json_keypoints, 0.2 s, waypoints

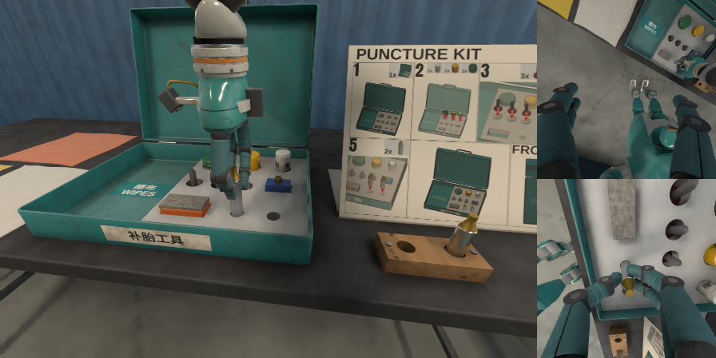R 484 -63 84, 5 -2 -100, 91 -42 5, 7, tips 0 -14 145, 12 8 146, -12 12 147. L 473 233 484, 0 0 -100, 0 -100 0, 126, tips 0 75 145, 12 -74 147, -12 -74 147. Base. Head -17 29. Camera 195 -27 249, 84 -26 -48, -30 -96 0
{"right": {"points": [479.0, -60.6, 204.2, 472.2, -57.1, 83.6, 496.8, -68.4, 85.0], "thumb": [0.0, -14.0, 145.1], "index": [11.5, 8.3, 145.6], "middle": [-11.5, 12.3, 146.9]}, "left": {"points": [473.2, 233.7, 604.2, 473.2, 160.4, 484.4, 473.0, 306.5, 484.1], "thumb": [0.0, 75.1, 145.4], "index": [11.5, -74.1, 146.5], "middle": [-11.5, -74.1, 146.5]}, "base": [0.0, 0.0, 0.000], "head": [-0.301, 0.499]}

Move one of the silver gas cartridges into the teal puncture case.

{"right": {"points": [479.1, -60.8, 199.4, 475.2, -58.9, 79.1, 493.4, -67.2, 80.0], "thumb": [0.0, 5.0, 135.1], "index": [11.5, -3.7, 139.6], "middle": [-11.5, -5.7, 138.9]}, "left": {"points": [473.8, 233.7, 604.1, 473.7, 160.4, 484.3, 473.6, 306.5, 483.9]}, "base": [0.1, -0.2, 0.000]}
